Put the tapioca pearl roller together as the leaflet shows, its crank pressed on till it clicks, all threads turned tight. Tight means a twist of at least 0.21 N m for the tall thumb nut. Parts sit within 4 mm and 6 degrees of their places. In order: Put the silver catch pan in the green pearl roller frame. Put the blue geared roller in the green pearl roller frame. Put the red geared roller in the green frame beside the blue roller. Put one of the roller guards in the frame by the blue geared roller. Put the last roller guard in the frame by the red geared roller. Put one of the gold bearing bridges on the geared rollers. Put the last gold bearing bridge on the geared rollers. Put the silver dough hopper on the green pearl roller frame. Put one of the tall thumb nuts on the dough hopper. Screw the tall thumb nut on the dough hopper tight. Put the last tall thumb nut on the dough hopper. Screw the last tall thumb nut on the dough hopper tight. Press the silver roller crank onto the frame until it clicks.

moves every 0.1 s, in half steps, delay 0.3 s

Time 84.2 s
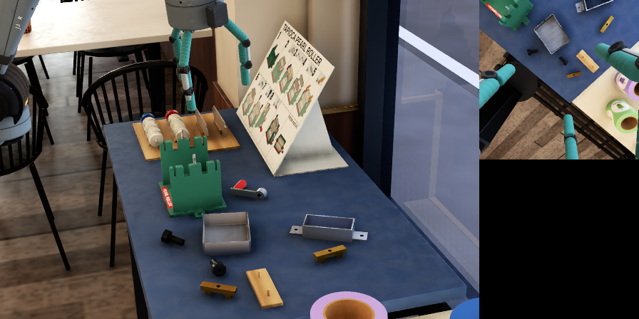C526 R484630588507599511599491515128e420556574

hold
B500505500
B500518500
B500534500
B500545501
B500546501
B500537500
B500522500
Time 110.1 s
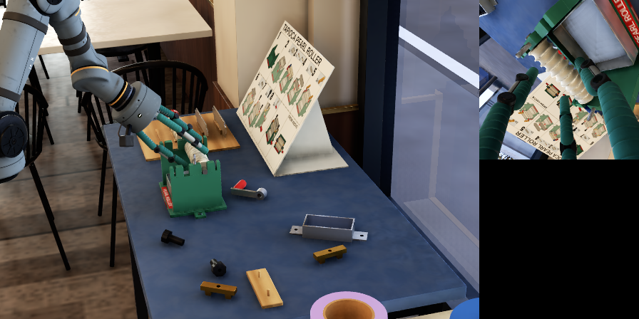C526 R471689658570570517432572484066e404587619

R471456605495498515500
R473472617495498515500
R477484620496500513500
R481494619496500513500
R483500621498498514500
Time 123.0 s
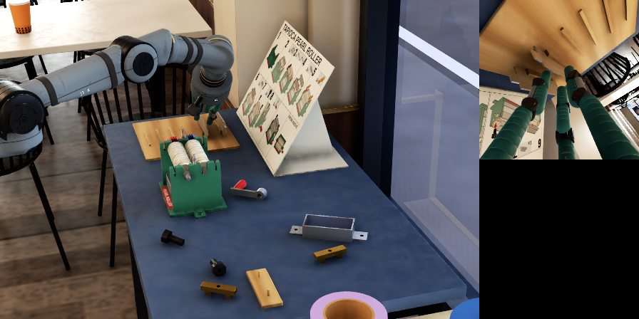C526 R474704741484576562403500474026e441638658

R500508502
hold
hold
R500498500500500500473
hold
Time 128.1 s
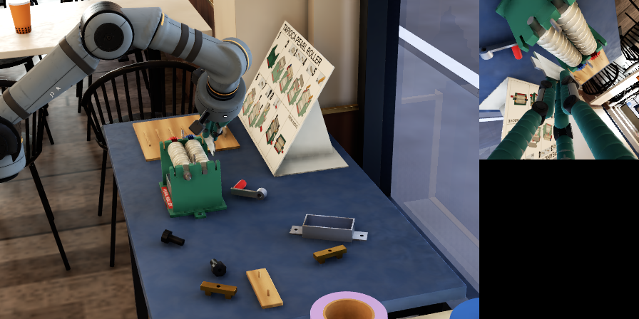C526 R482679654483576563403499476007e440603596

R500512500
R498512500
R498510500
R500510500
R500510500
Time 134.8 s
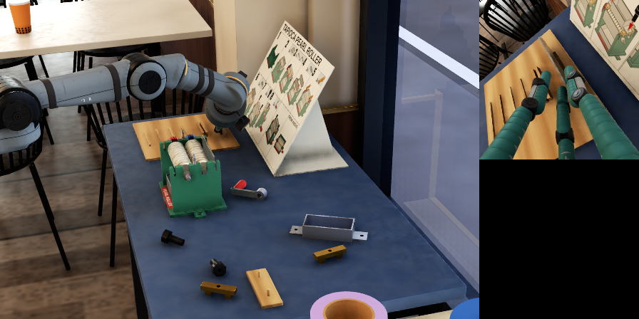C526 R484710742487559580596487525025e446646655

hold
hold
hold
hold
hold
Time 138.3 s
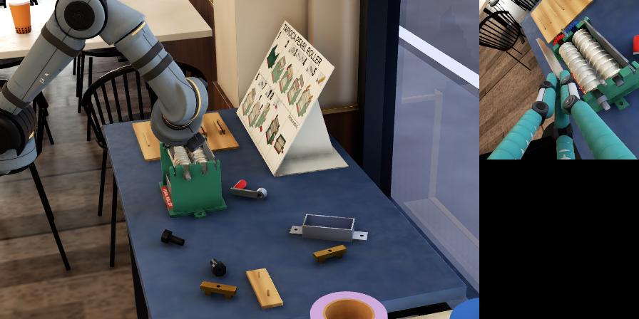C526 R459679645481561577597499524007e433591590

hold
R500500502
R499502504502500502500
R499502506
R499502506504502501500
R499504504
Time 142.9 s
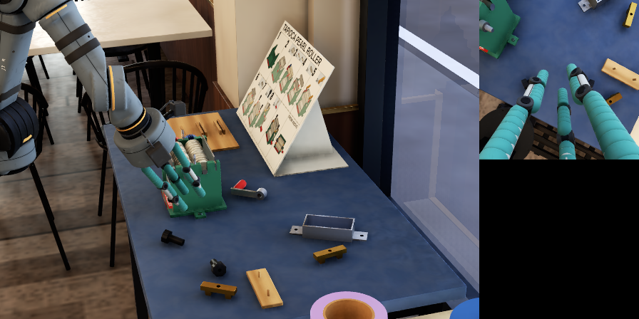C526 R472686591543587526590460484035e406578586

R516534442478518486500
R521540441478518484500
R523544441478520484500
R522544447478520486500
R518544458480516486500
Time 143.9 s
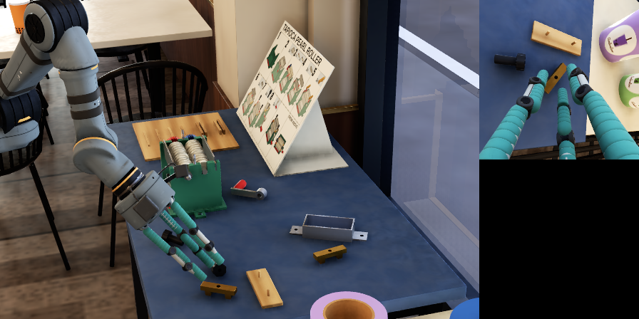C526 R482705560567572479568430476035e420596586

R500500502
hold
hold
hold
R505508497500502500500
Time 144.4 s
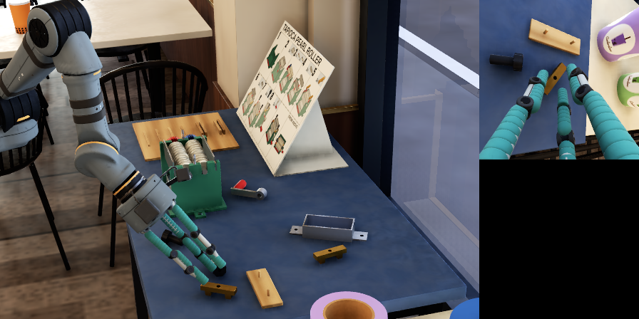C526 R483707559567571477567429477035e422598587

R509516494
R516524491
R518528491500502500500
R516524493
R511516496
R506510499
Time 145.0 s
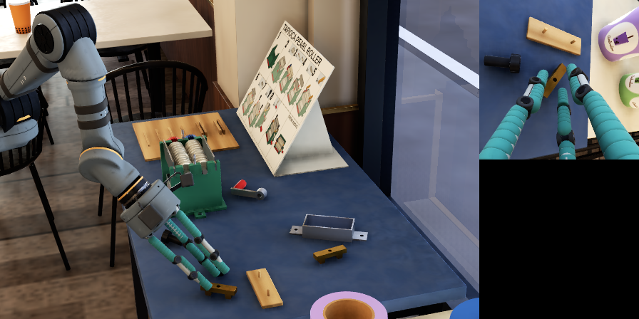C526 R485710558567571477567429477035e424601585

R504506501498500500480
R502502500
R500500498500500500500
R498500498
hold
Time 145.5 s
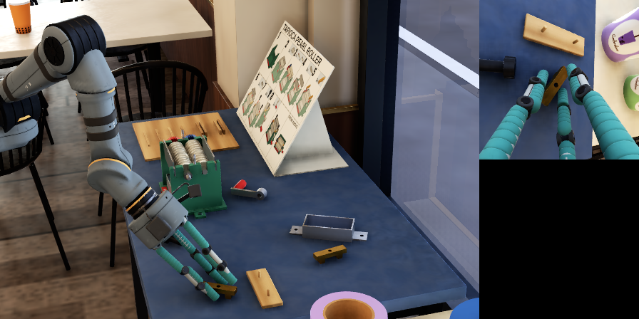C526 R487714557567570476566429476034e427605584

hold
R500500500
R500500500500500500505
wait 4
R500492500
R500480502
R499460508501500496500
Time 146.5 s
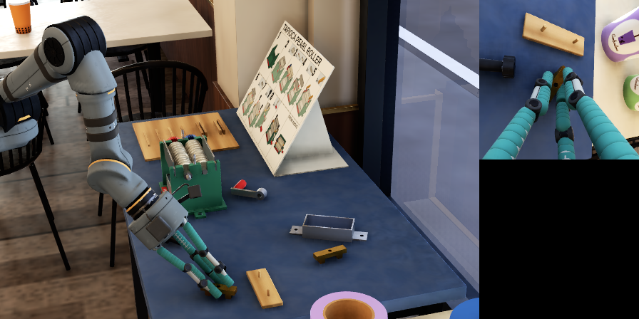C526 R487714557567570476566429476020e427606584

R498438520501498494500
R495422542501496492500
R490416565504492491500
R487422587504488491500e436448574
R486434601503484494500e430462587
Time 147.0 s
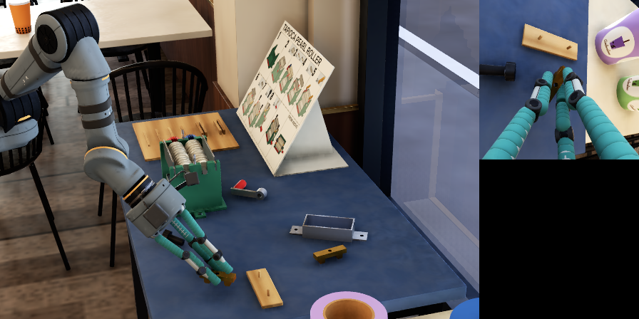C526 R487706559569569477565428477020e423599587

R482444613502480498500e427470589
R481452619502478500500e433470582
R481460620502476500500e441474571
R482466625502474502500e443478567
R480472626500472502500e449484560
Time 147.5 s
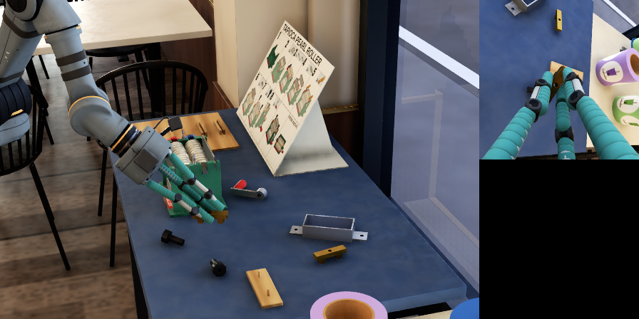C526 R483686584575565488563424483020e406586608

R478476626498472502500e451490556
R479486618496472501500
R482494611495474503500
R486506591495478503500
R488514569495482503500
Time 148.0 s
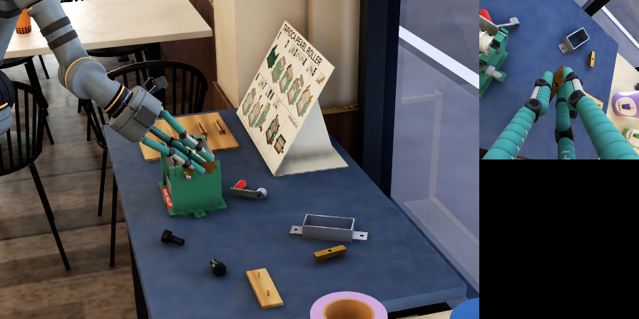C526 R478677618574566506567425499020e391581626

R490516543497488504500
R497514520
R499508508500498502500
R500502502
hold
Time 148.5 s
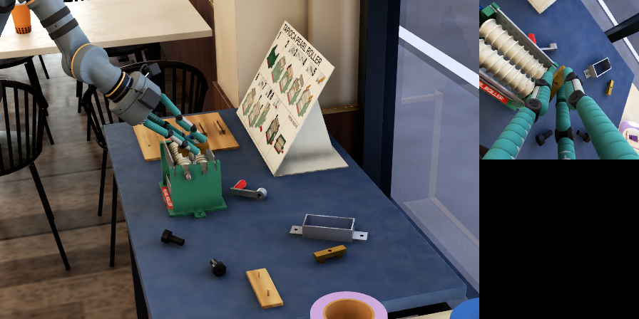C526 R474679640570569516568428514020e387581634

hold
hold
R500500500500498498500
R502502500
R502504500500500498500
R502506498498500498500
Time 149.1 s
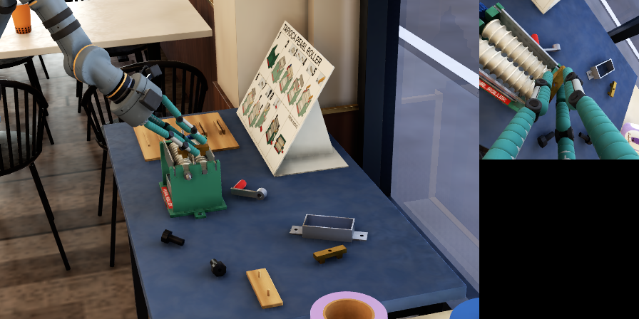C526 R474680641570570517568428515020e388581634

R500508498
R500508502
R500510502
R500500500
hold
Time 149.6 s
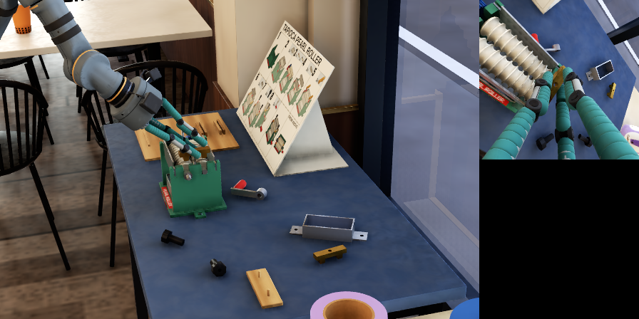C526 R474682641571569517567427516020e389583634

hold
hold
hold
hold
hold
R500500500
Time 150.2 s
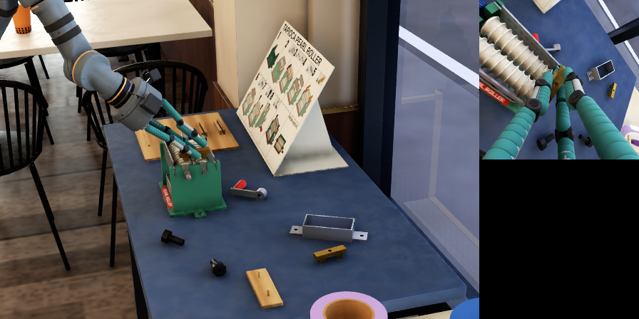C526 R474682641571569517567427516020e389583634

R500502498
R500506498502500502500
R500508500
R500510500
R498510500
R498512500
R500512500
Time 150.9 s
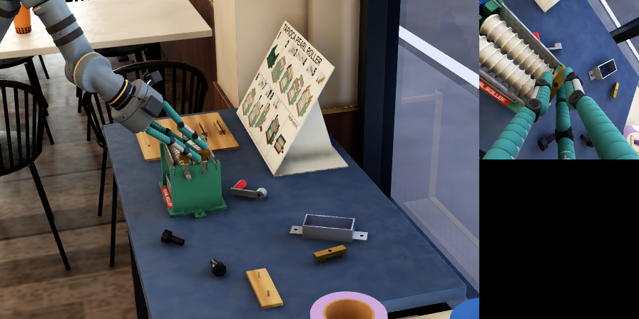C526 R474683641570569517568428516020e390583633

R500510502
R500510502
R500508500
R500508500
R500506500
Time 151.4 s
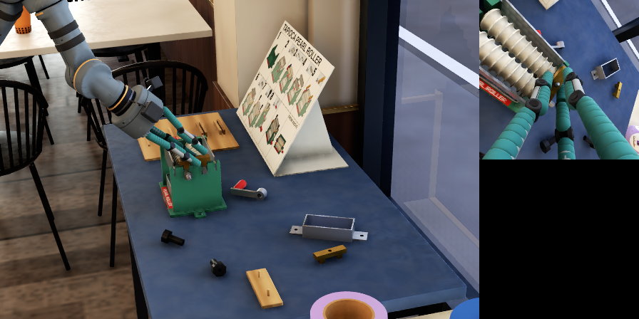C526 R474686641570569517568428516020e392585633

hold
hold
R500502500500500500510
R500502500500500500508
R500502502
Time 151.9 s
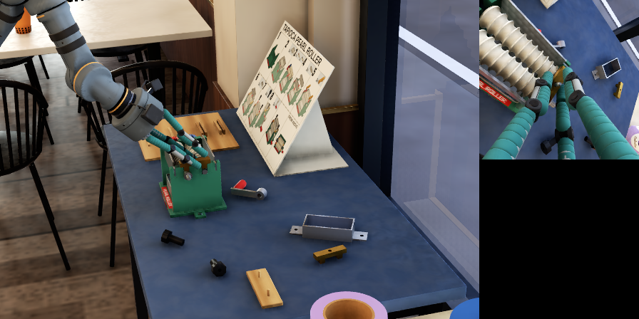C526 R474688641570569517567428516020e393586633

hold
R498498500
R498492500
R496480497
R493464495500498500500
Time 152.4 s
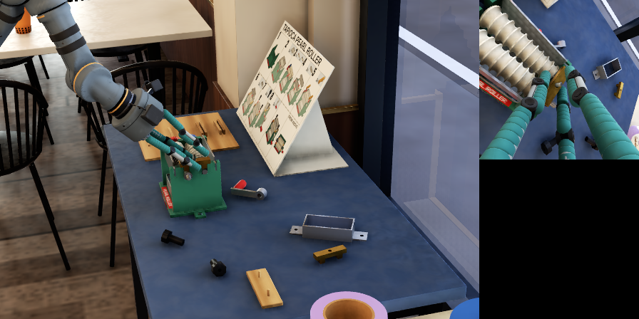C526 R474688641570569517567428516028e393586633

R496450487
R511440473500498502500
R534440457499496504508
R560450437497494506500
R579464423497494506500
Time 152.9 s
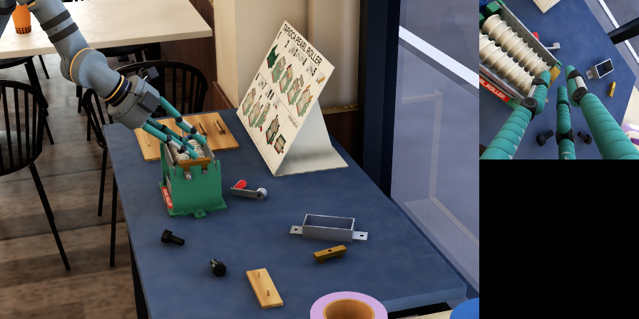C526 R473679639570569518567428517028e388582633

R590480416499492506500
R596494416501492506500
R598504420499494504500
R597512422499494504500
R597518424499494504500
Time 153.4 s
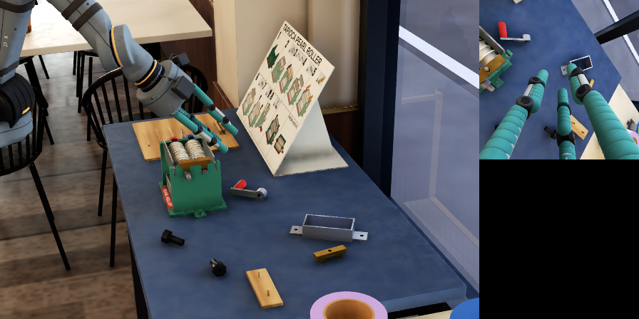C526 R492669621564574520571433522036e397577621

R597528424500494502500
R594540429500494502500
R589552435500494502500
R581568443500494502500
R571578454500494500500
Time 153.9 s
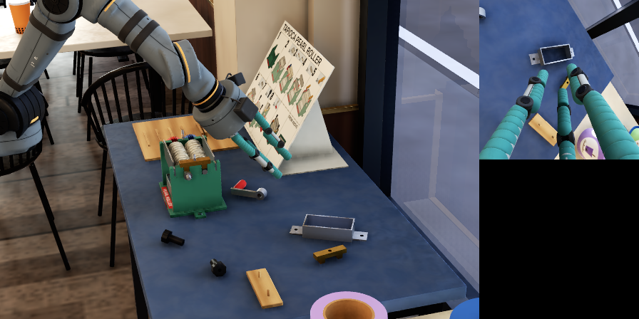C526 R517675599558578522573438528036e423587602

R559584468500496500500
R542582479500498500500
R528572491500498498500
R519556497
R510536502
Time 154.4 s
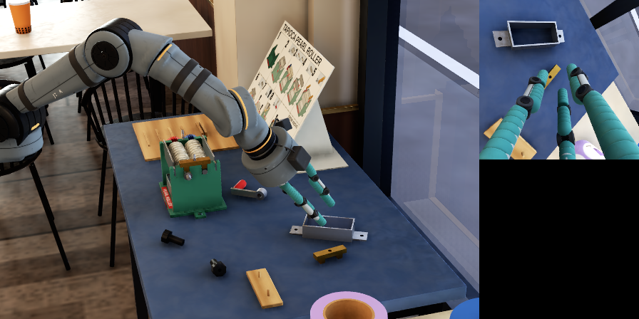C526 R536695586553581524575442532036e445608586

R506520503
R502508502498500500500
hold
hold
R500500500
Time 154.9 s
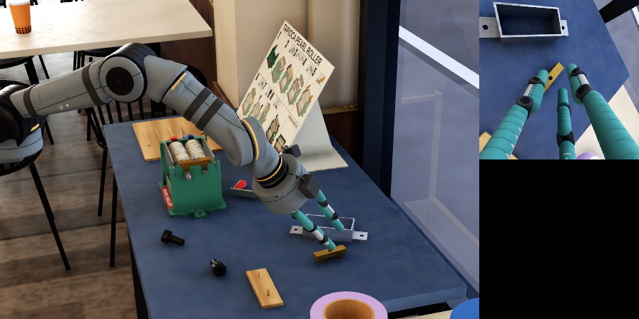C526 R540706585554581525574441533036e451619583

R500504500
R500512500
R502522502
R507530505500502500500
R509532506
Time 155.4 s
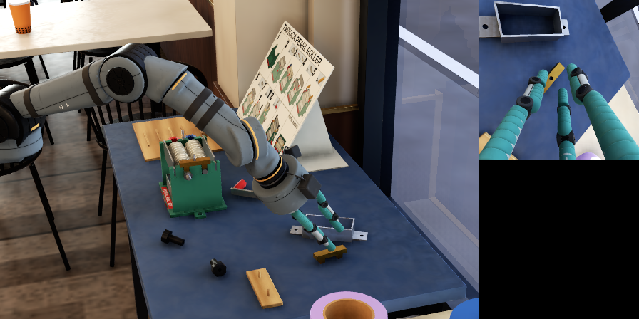C526 R540707585554581524574441533036e451619584

R509526506
R508518503
R506510501
R502506500500500500479
hold
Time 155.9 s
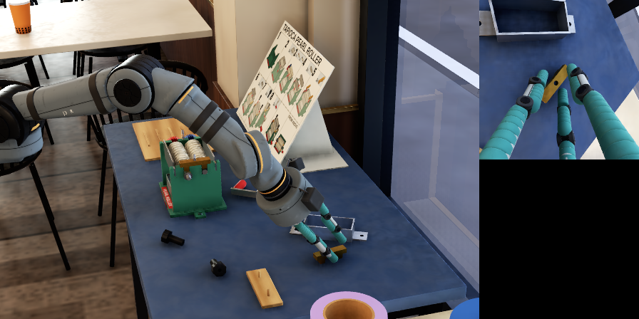C526 R542714586554581524574441532036e453625584

hold
hold
hold
hold
R500494500
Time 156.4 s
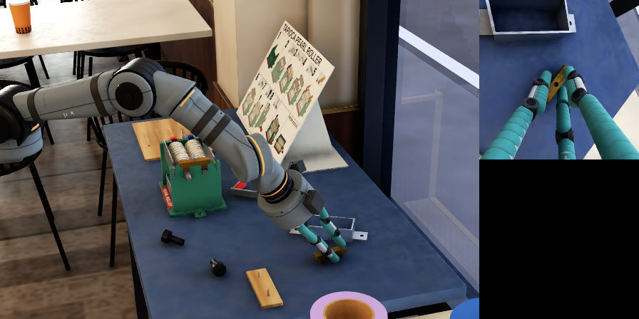C526 R542715586554581524574441532021e454626584

R500484500500500500494
R500462502
R495440505
R487418514500502500500
R479404525
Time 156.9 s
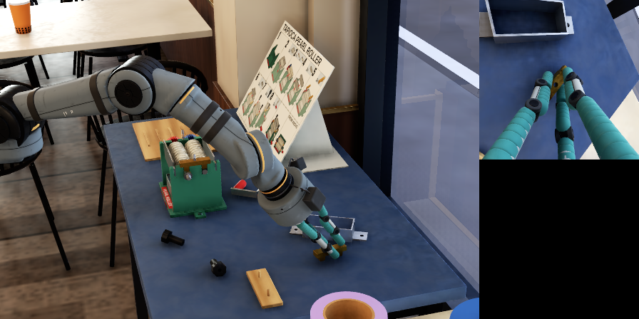C526 R542713586554581524574441532020e454625584

R467402539502502500500
R456410551502504500500
R446422564
R438432574500502502500
R431444581500504502500
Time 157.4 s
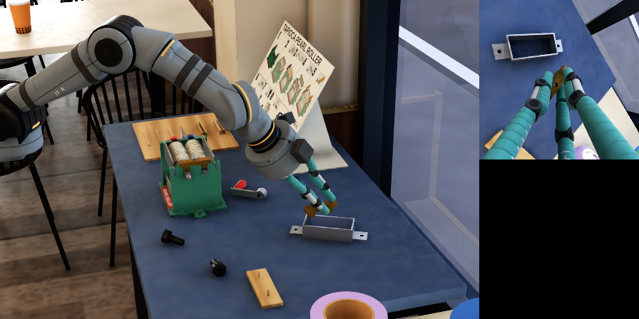C526 R536689593555580523574440530020e446608590

R426456584500504502500
R424466586500504502500
R423472590500504502500
R423478590500504502500
R421484592
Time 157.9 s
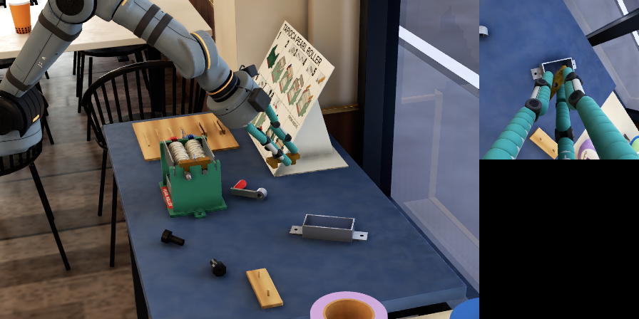C526 R518673614557580521575440528020e427589607

R421490592500504500500
R421494592
R421496592500504502500
R421502592502504502500
R423508592500504500500
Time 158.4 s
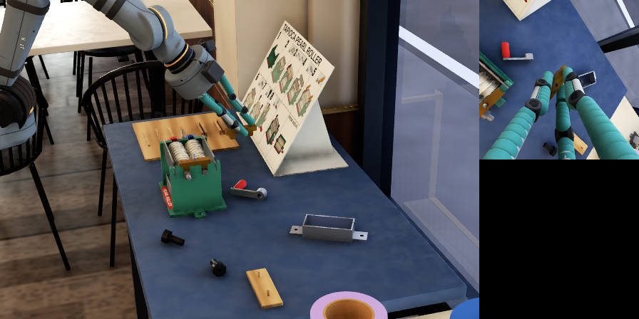C526 R499668637558579519575439525020e406580623

R425514590500504500500
R428524583500504500500
R438532572500504500500
R452538554500504500500
R465536536
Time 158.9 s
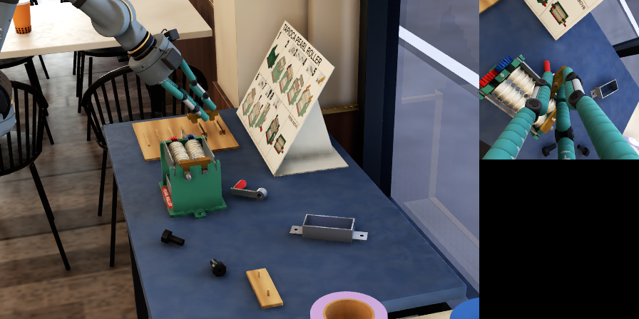C526 R476670664558579517576439521020e387578639

R482528519
R492518509
R497508504
hold
hold
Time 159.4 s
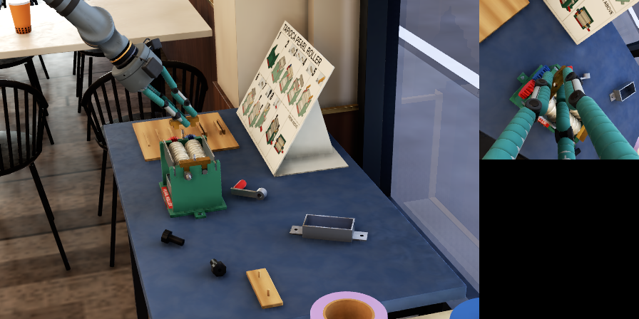C526 R466679675559579515577439520020e379584650

R500500500
hold
R498504500500502500500
R496508497
R495508495500502500500
R496508497500502502500
